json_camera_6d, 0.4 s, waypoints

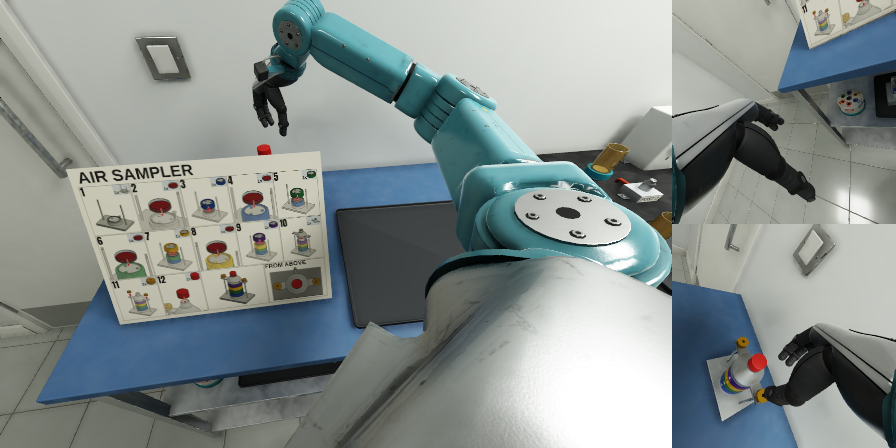R -141 -226 598, -1 70 71, -69 -52 50, 46, tips 14 16 124, 21 77 125, 4 77 125. L -353 368 297, 5 72 69, 79 39 -46, 96, tips 15 12 123, 21 -106 124, 4 -106 125. Base. Head -53 46. Camera 1361, 0 -70 -72
{"right": {"position": [-0.141, -0.226, 0.598], "rotation": [-0.723, 0.488, -0.489, -0.691, -0.519, 0.503], "gripper": 0.046, "thumb": [0.014, 0.016, 0.124], "index": [0.021, 0.077, 0.125], "middle": [0.004, 0.077, 0.125]}, "left": {"position": [-0.353, 0.368, 0.297], "rotation": [0.607, -0.570, 0.554, 0.793, 0.393, -0.465], "gripper": 0.096, "thumb": [0.015, 0.012, 0.123], "index": [0.021, -0.106, 0.124], "middle": [0.004, -0.106, 0.125]}, "base": [0.000, 0.000, 0.000], "head": [-0.919, 0.801]}

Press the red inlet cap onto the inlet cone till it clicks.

{"right": {"position": [-0.051, -0.239, 0.569], "rotation": [-0.723, 0.488, -0.489, -0.691, -0.516, 0.506], "gripper": 0.048, "thumb": [0.015, 0.016, 0.124], "index": [0.021, 0.077, 0.125], "middle": [0.004, 0.077, 0.125]}, "left": {"position": [-0.353, 0.367, 0.297], "rotation": [0.607, -0.568, 0.556, 0.794, 0.398, -0.459], "gripper": 0.096, "thumb": [0.015, 0.012, 0.123], "index": [0.021, -0.106, 0.124], "middle": [0.004, -0.106, 0.125]}, "base": [0.000, 0.000, 0.000], "head": [-0.919, 0.801]}
